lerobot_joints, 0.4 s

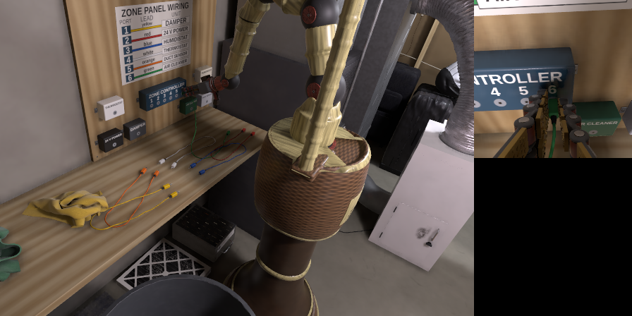R joints 15 23 46 96 -16 -47 5, 717 -123 1071, 87 -2 -49, -2 -100 0, 13. Torso joints 423. Base. Camera -228 1006 1738, 39 -72 -58, -83 -55 12
{"j1.pos": 14.9, "j2.pos": 23.2, "j3.pos": 46.0, "j4.pos": 96.4, "j5.pos": -16.2, "j6.pos": -46.9, "j7.pos": 4.6, "grip.pos": 10, "t1.pos": 423.5, "forward.pos": 0.0, "left.pos": 0.0, "turn_left.pos": 0.0}

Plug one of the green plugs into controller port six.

{"j1.pos": 14.8, "j2.pos": 23.1, "j3.pos": 46.1, "j4.pos": 96.5, "j5.pos": -15.9, "j6.pos": -47.1, "j7.pos": 4.0, "grip.pos": 21, "t1.pos": 423.6, "forward.pos": -0.2, "left.pos": 0.0, "turn_left.pos": 0.0}
